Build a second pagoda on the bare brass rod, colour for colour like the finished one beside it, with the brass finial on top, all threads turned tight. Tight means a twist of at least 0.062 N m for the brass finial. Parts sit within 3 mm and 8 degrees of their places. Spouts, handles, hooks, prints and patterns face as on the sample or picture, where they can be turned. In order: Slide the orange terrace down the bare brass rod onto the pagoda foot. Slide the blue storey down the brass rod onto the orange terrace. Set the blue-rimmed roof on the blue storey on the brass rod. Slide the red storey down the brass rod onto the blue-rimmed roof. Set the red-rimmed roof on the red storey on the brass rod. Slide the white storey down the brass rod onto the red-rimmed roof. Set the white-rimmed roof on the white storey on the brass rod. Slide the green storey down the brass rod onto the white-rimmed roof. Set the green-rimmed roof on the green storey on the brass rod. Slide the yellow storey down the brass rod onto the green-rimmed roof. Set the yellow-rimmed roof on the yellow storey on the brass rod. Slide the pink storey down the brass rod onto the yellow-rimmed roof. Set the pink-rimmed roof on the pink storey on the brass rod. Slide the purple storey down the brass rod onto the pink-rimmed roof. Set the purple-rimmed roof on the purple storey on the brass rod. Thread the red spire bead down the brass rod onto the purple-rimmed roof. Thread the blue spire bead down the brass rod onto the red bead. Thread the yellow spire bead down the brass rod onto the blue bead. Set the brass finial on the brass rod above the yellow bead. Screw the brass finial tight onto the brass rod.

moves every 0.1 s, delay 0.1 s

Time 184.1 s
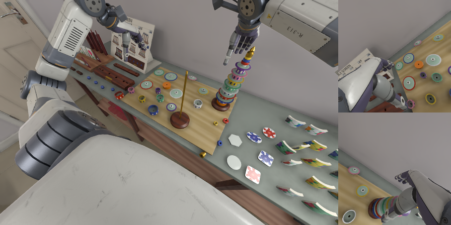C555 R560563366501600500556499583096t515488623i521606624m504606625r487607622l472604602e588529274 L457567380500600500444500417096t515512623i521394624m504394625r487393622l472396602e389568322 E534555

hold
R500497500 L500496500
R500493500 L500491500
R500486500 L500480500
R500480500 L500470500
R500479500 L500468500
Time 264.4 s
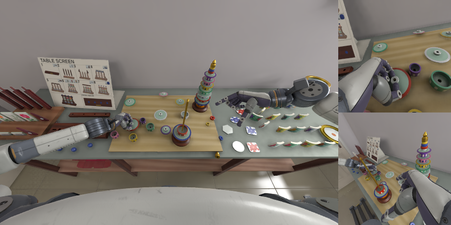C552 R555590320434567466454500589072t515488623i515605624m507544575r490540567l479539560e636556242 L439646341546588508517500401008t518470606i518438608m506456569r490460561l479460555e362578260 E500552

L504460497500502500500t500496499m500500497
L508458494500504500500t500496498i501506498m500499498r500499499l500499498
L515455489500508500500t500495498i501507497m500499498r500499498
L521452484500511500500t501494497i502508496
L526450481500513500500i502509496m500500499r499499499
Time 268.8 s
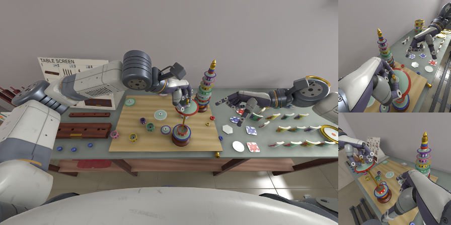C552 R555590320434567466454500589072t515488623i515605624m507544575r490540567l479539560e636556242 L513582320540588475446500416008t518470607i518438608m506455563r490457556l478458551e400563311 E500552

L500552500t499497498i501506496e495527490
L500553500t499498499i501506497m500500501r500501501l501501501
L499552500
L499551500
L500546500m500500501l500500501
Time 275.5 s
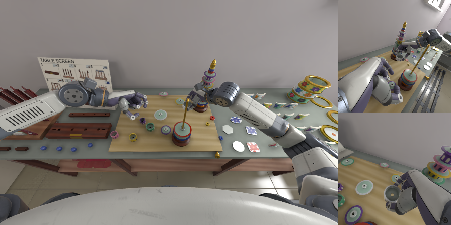C552 R521613351453588499497500600028t515516625i515575625m507544564r491541557l479540552e610593281 L469590320565567465452500412020t517478606i517429608m506456574r490460566l479461560e360564266 E500552

R499452487500479501500
R499453486499479501500r500502499l500501500
R499453487499479501500
R499454487499479500500
R498453487500479500500
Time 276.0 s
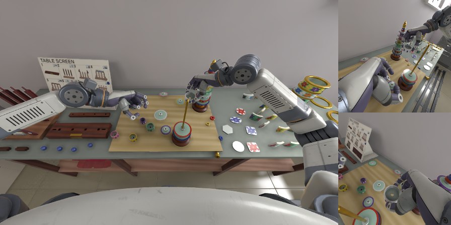C552 R520590344456588483463500593029t515516625i515575625m507545562r490543556l478542551e613581286 L469590320565567465452500412020t517478606i517429608m506456574r490460566l479461560e360564266 E500552

R498453487500479500500
R498453487500479500500
R496455483500480500500
R492459474500482500500
R486471465499487500500
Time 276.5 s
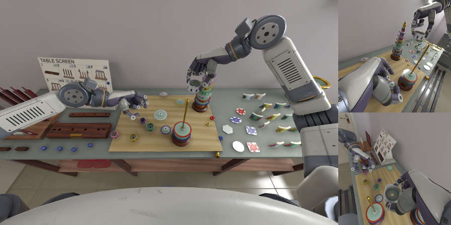C552 R519565336466589468430500572028t515516625i515575625m507545562r490543556l478542551e609572295 L469590320565567465452500412020t517478606i517429608m506456574r490460566l479461560e360564266 E500552

R482487459499493500500
R483502465
R490511479
R496511492
hold
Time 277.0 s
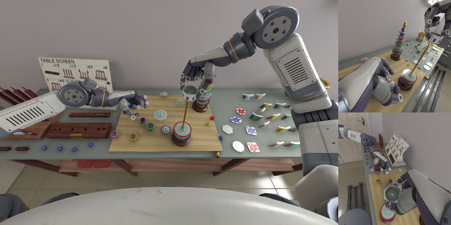C552 R513562321470588465424500565028t515516625i515575625m507545562r490543556l478542551e607570298 L469590320565567465452500412020t517478606i517429608m506456574r490460566l479461560e360564266 E500552

R500502500
hold
hold
R499503501501500498500
R498506502502500497500
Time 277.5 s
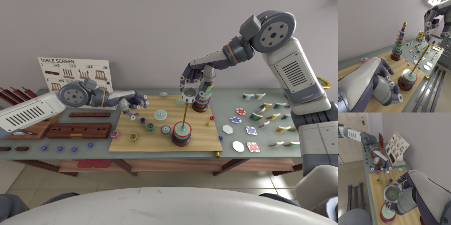C552 R513563320469588464424500565028t515516625i515575625m507545562r490543556l478542551e607571297 L469590320565567465452500412020t517478606i517429608m506456574r490460566l479461560e360564266 E500552

R498510502501499497500
R499514501
R500518500500500499500
R501521500
R500529500500500500500
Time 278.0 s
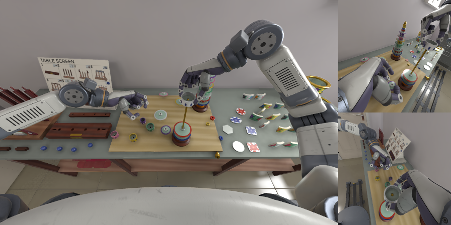C552 R512570321473590465424502565028t515516625i515575625m507545562r490543556l478542551e607573297 L469590320565567465452500412020t517478606i517429608m506456574r490460566l479461560e360564266 E500552

R500539500500499500500
R500548500500498500500
R500552500500498500500e508521481
R500554500500498500500
R500553500500498500500
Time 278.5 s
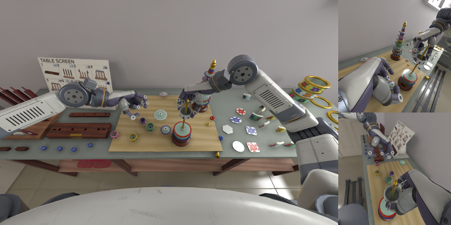C552 R512591321474590465422502563028t515516625i516575625m507545562r490543556l478542551e610582290 L469590320565567465452500412020t517478606i517429608m506456574r490460566l479461560e360564266 E500552

R500553500500498500500
R500549500
R500540500501499500500
R500528500
R500515500
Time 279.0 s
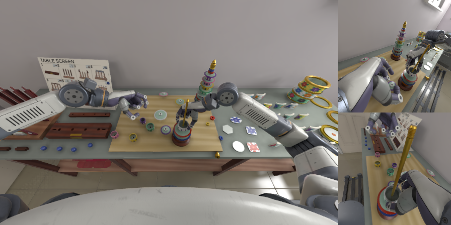C552 R512614321475590464421502561028t515516625i516575625m507545562r490543556l478542551e611591281 L469590320565567465452500412020t517478606i517429608m506456574r490460566l479461560e360564266 E500552

R500507500500500500500
R500502501
hold
hold
hold
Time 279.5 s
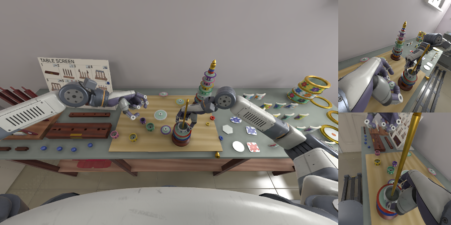C552 R512617321475590464421502561028t515516625i516575625m507545562r490543556l478542551e611593280 L469590320565567465452500412020t517478606i517429608m506456574r490460566l479461560e360564266 E500552

Rt502514498i501487498
Rt501505500i500498501m500499502
Rt500492502i499514502m500499505r500499502l500499501
Rt499478500i500523500m500498508r500499504
Rt499474498i500525497m500499508r500497507l500499504
Ri501516496m500500506r500498507l501498507
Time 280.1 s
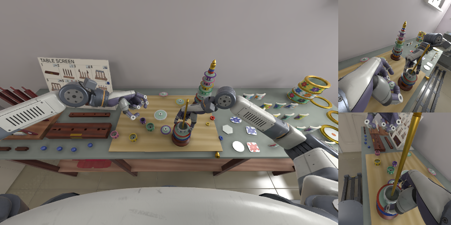C552 R512617321475590464421502561044t516507626i515589627m507543567r490542558l478541552e611593280 L469590320565567465452500412020t517478606i517429608m506456574r490460566l479461560e360564266 E500552

Rt500491498m499501504
Rt500496499l500500503
Rm500500501r500500502l500500502
hold
R502499502l501500501 L501502501500499501500t500502500i500498499
R505496507 L503506503500497501500
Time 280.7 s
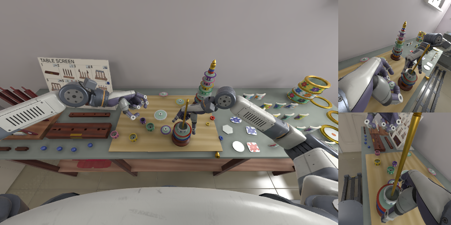C552 R512617321475590464421502561069t515488623i516601625m506544574r490540566l478539560e611593280 L469590320565567465452500412020t517478606i517429608m506456574r490460566l479461560e360564266 E500552

R513491514 L506513507500494503500i500498500
R522486522499501501500 L510522511500490505500
R532480521497505504500 L514529516501487507500
R541476510495510507500 L515532521501485507500
R545474497493513509500 L514532526502483508500
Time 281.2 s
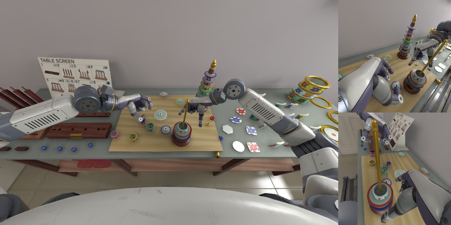C552 R522610329470588463423501564070t515488623i516601625m506543574r490540566l479539560e614589280 L474600326565572475466497406023t517479606i517427608m506456574r490460566l479461560e363567270 E500552

R546474489492514510500 L511532530502482508500
R545474487492515511500 L509531533502482509500
R544475487491515511500 L508532534501482509500e525525525
R542477487491514510500 L508531535501482509500e527523525
R539478488492513510500 L508531535501482508500e530523524
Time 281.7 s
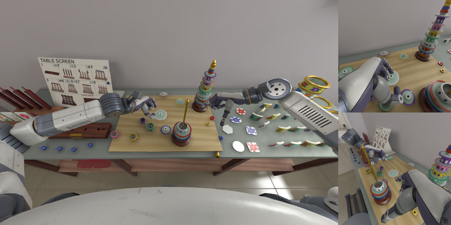C552 R543597324447576463441499581070t515488623i516601625m506543574r490540566l479539560e629577258 L479616342559581494495497400023t517479606i517427608m506456574r490460566l479461560e372578282 E500552

R532482490494511508500 L508531535501483508500
R523488493496508506500 L508532533501483509500
R512494496497504503500 L506534528501486508500
R505497499 L504534520501490505500
L502531511501494503500
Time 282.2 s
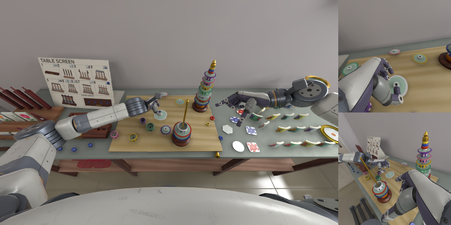C552 R555590320434567465454500589070t515488623i516601625m506543574r490540566l479539560e636557242 L482632358547588509521499402023t517480606i517427608m506456574r490460566l479461560e388590293 E500552

L501523504e507509500
L500515501
hold
hold
hold
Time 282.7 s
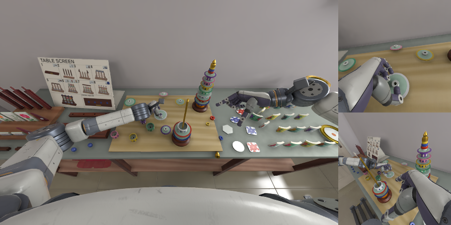C552 R555590320434567465453500589070t515488623i516601625m506543574r490540566l479539560e636557242 L482640360545588512525500403023t517480606i517427608m506456574r490460566l479461560e392594293 E500552

L500505499t500498500i500501500
L500510500i500503499m500500499r500500499l500499499
L500515500t500497500i500503500m500501500r499500500l500499500
L499515500i501502500m500500499l500500499
L499512500t500497500i500504500m500500501r500500501l500500501
L500507500t500497500i500505500
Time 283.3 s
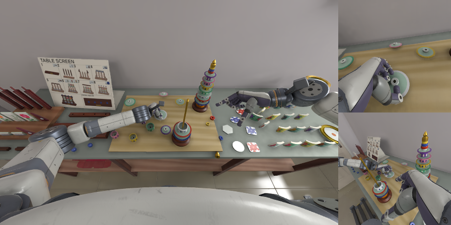C552 R555590320434567465453500588070t515488623i516601625m506543574r490540566l479539560e636557242 L482644360545588512525500403019t517477606i517429607m506457574r490460566l479461559e392596292 E500552

Lt500497500i500505500
L500502500t500497500i500505500
L500501500i500505500
Lt501497500i501505500
Lt500497500i500505500
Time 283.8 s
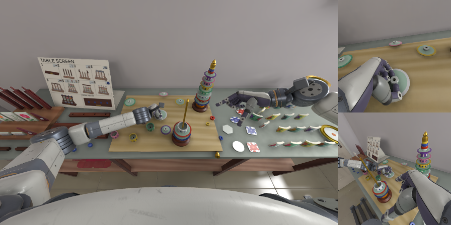C552 R555590320434567465453500588070t515488623i516601625m506543574r490540566l479539560e636557243 L482647360546588512525500403012t517473606i518436608m506457575r490460567l479461560e393597291 E500552

Lt500501500i500501500
Lt500497499i501503498m500500498r500500498l500500498
Lt500494498i501506497m500500497r500500497
Lt500493498i501506497m500500497r500500497l501500497
L500497500t500497498i501505497m500500497r500500497
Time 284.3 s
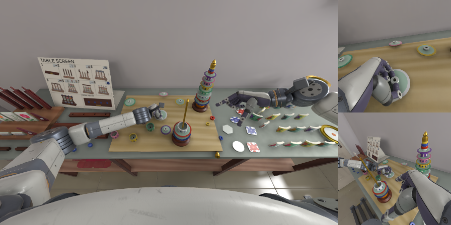C552 R555590320434567465453500588070t515488623i516601625m506543574r490540566l479539560e636557243 L482647360545588512525500403008t518471606i518438608m506457573r490460565l478461559e393597291 E500552

L500491500t500496498i501506497m500500497r500500497l501499497
L501479499500501500500t500497498m500500497r500500497
R500500500 L503467496500504500500t499500499i500503498m500500497r500500497l500500498e494484507
L507457492500508500500m500500497r500500497l500500498e492477510
L511451487500512500500m500500497r500499498e491473511
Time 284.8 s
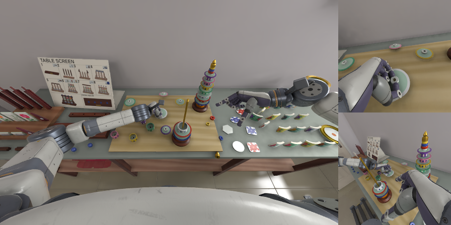C552 R555590320434567465453500588070t515488623i516601625m506543574r490540566l479539560e636557242 L483640359546588511523500403008t518470606i518438608m506457568r490460560l479460555e391594292 E500552

L514446484500516500500t500499499m500499498l500499498
L514444483500517500500t501498499i501504499m500499498r500499499
L514444482500518500500t501497498i501505498m500499498
L514444482499518500500t500496498r499499499l500499499
L514444483499518500500t500496498i501507497r499499499e498468512
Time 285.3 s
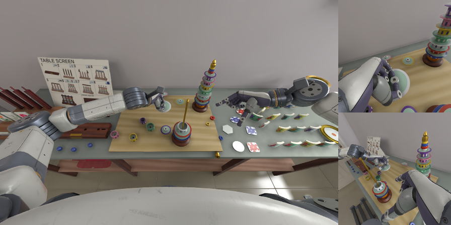C552 R555590320434567465453500588070t515488623i516601625m506543574r490540566l479539560e636557242 L488617352547588501502500400009t518470606i518438608m506456565r490459558l478459552e388581297 E500552

L514444483500517500500t499495498m500500499r500499499e501468512
L515444482500517500500t500495497i501508496r500499499l500500499e503469512
L515445482500517500500r500499499e505470512
L515444483499517500500e508471513
L515444483499518500500
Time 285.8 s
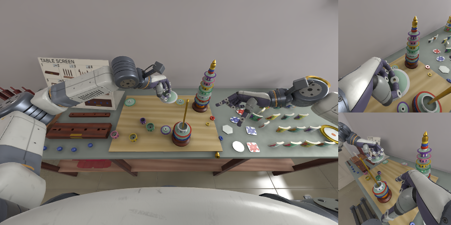C552 R555590320434567465453500588070t515488623i516601625m506543574r490540566l479539560e636557242 L495590343545589487472500404008t518470606i518438608m506455563r490458557l478458551e389566303 E500552

L518449478499516500500
L524459470500513499500
L529474463500509499500
L531489461
L525502468
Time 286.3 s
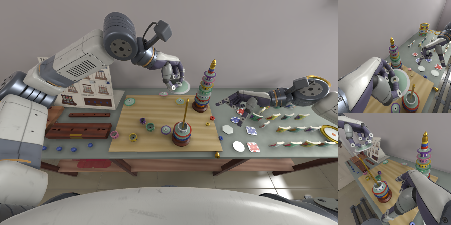C552 R555590320434567465453500588070t515488623i516601625m506543574r490540566l479539560e636557242 L506564329540588476448500415008t518470606i518438608m506455563r490457556l478458551e397555310 E500552

L515511481t499497498i501507497
L505512492t499498498i501506497
Lt499500499i501504498
Lm500500501l501500501
Lm500500502r500500501
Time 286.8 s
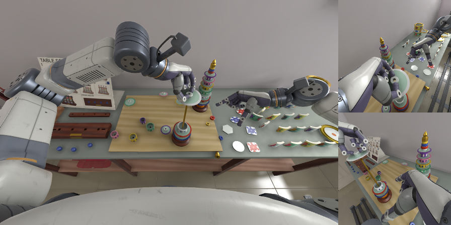C552 R555590320434567465453500588070t515488623i516601625m506543574r490540566l479539560e636557242 L513567319540588475447500415009t517470606i518438608m506455563r490457556l478458551e402555313 E500552

L501500500
hold
L500504501497500500500
L499507501495500500500
L499512501
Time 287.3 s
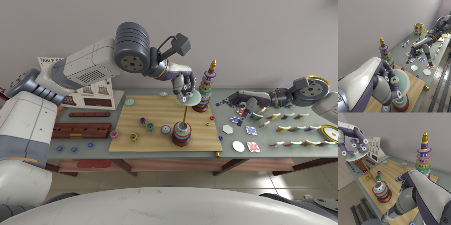C552 R555590320434567465453500588070t515488623i516601625m506543574r490540566l479539560e636557242 L513568319540588474447499415009t517471606i518438608m506455565r490457557l479458552e402555313 E500552

L499515501
L500520500
L500525500e494512496
L500536500
L500546500
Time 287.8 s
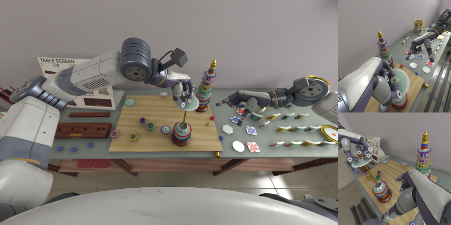C552 R555590320434567465453500588070t515488623i516601625m506543574r490540566l479539560e636557242 L513576320540587471447496416009t517471606i518438608m506455565r490457557l479458552e401561312 E500552

L500554500
L500556500
L500556500
L500552500t501499499r500500501l500501501e495526489
L500542500t501498498r499500500
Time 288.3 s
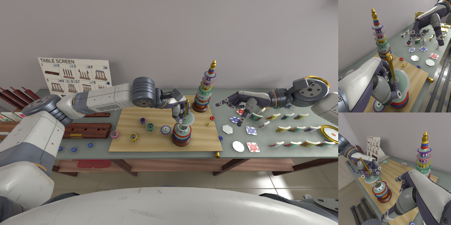C552 R555590320434567465453500588070t515488623i516601625m506543574r490540566l479539560e636557242 L513599320540587471446496416009t517471606i518438608m506455565r490457557l479458552e398576307 E500552

L499530500t500499499i500502499r500500499l501500500
L500517500t499500500i500501500r500500499l500499499
L500508500t499501500i500499500
Lt499504500i500497500
Lt499506501i499495500
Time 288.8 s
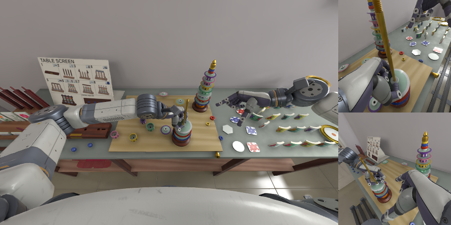C552 R555590320434567465453500588070t515488623i516601625m506543574r490540566l479539560e636557242 L513615320540587471447497416010t517471606i518438608m506455565r490458557l478458552e397582304 E500552

Lt500508500i499490500m500501504r500500502l500500502
L500499500t500503500i498490500m500501507r500502506l501502505
L498494501t500501500i499491500m500501507l500501503
L496489503i499495500m500500505r500500504l501502505
L495485504i500501500r500500502
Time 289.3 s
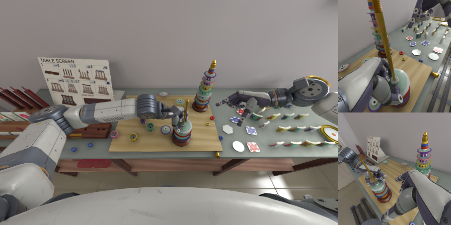C552 R555590320434567465453500588070t515488623i516601625m506543574r490540566l479539560e636557242 L513615320540587471447496416022t516478606i516426607m506457571r490459562l478460555e397582304 E500552

L495486503i500504500r500500502
L496490502m500500501r500500502l500500502
Lr500500502l500500501
hold
Lr500501501
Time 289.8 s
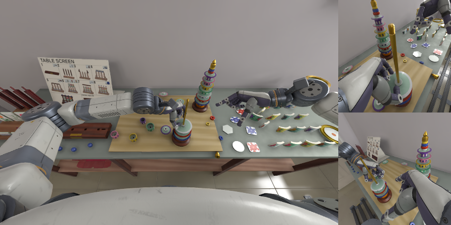C552 R555590320434567465453500588070t515488623i516601625m506543574r490540566l479539560e636557242 L510609321540587471447496415021t516478607i517428607m506456574r490459565l479461559e396579304 E500552

hold
Lt501500501i500499502
Lt501505509i498492511
Lt503517516i498480517
Lt500527515i499474513
Lt500527507i501480505
Lt498517500i501488499
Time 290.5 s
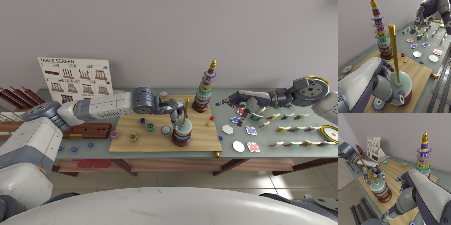C552 R555590320434567465453500588070t515488623i516601625m506543574r490540566l479539560e636557242 L511609321540587471447496416048t519495623i514406625m506456574r490460566l479461560e396579304 E500552

Lt497507499
Lt498503499
hold
hold
L495498503t500488502i500512501
L488495507t500483502
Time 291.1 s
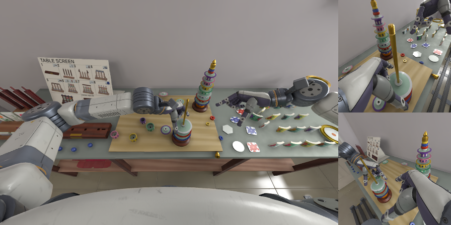C552 R555590320434567465453500588070t515488623i516601625m506543574r490540566l479539560e636557242 L510609321540587471447496416070t516512623i515397625m506456574r490460566l479461560e396579304 E500552

L475491513500498500500i500512500
L466492515500495500500t500490499i500502499
L466503507501490500500t500498500i500504500
L471516498501484500500i500501500
L473522497501480501500t500496500i500506500m500500499r500500499
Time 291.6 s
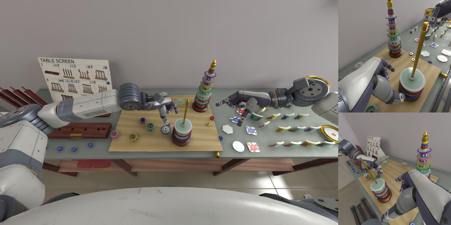C552 R555590320434567465453500588070t515488623i516601625m506543574r490540566l479539560e636557242 L498608326542587476455497411045t516494625i515412625m506456574r490460566l479461560e386576298 E500552

L471520503501479501500t500497500i500503500m500500501e482509478
L470518508501479501500m500500501e483506479
L468518510501479501500t500498500i500504500m499500500
L469518511501479500500t499500500i500499500m500500499
L469518511501480501500
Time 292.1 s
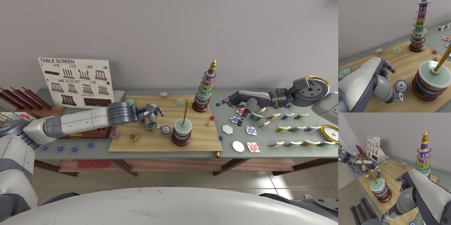C552 R555590320434567465453500588070t515488623i516601625m506543574r490540566l479539560e636557242 L483618329547588493489498401039t516491625i515417625m506456574r490460566l479461559e377581287 E500552

L470518510501480501500
L470519510501480501500
L474526509501483501500m500500501
L480531507501487501500
L489528504500492500500e500509493
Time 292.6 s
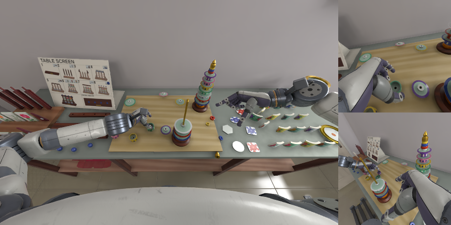C552 R555590320434567465453500588070t515488623i516601625m506543574r490540566l479539560e636557243 L469628334546588510521500402041t515491625i515414625m506457574r490460566l479461559e373585278 E500552

L496521501
L500511501
hold
L500500500
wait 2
L500505500t500497500i500504500
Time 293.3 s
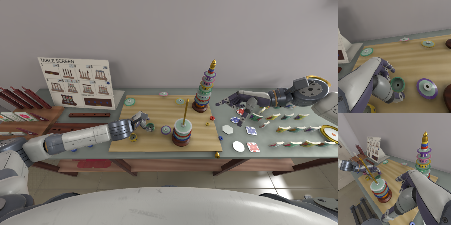C552 R555590320434567465453500588070t515488623i516601625m506543574r490540566l479539560e636557242 L467636335546588512525500403041t515491625i515414625m506456575r490460566l479461559e373588276 E500552

L500510500
L500515500
L500515500i500503500m500500499
L500512500t500494499i500508499m500500497r500499498l500500498
L500508499t500497500i500505500m500500499r500500501l501500500
